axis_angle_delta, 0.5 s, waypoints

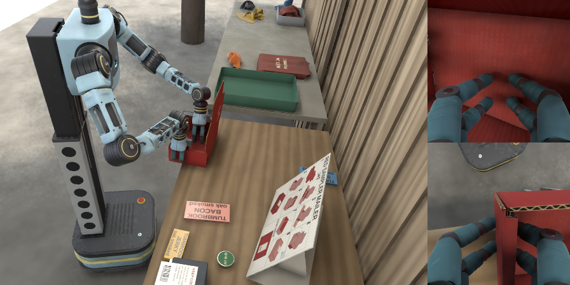R 359 -147 808, 3 10 -99, 36 93 10, 4, tips 19 -9 127, 19 11 127, -19 12 127, -19 -8 127. L 452 -18 806, -7 -32 -95, 21 92 -32, 19, tips 18 20 133, 19 -15 131, -19 -15 131, -19 18 132. Base. Camera 295 -1238 1770, 15 77 -62, 99 -14 6

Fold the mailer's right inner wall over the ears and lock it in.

right position: 0.0 0.0 0.1; rotation: -0.57 -0.42 0.71 0.1; gripper: 0.0; thumb: 0.0 0.2 -0.1; index: 0.0 -0.4 -0.1; middle: 0.0 -0.5 -0.2; ring: 0.0 0.9 -0.5
left position: -0.1 -5.9 8.2; rotation: -0.98 0.18 0.12 20.3; gripper: 1.5; thumb: 0.1 -0.3 -0.1; index: 0.0 0.0 0.0; middle: 0.0 0.0 0.0; ring: 0.0 -0.3 -0.1
base: 0.0 0.0 0.0
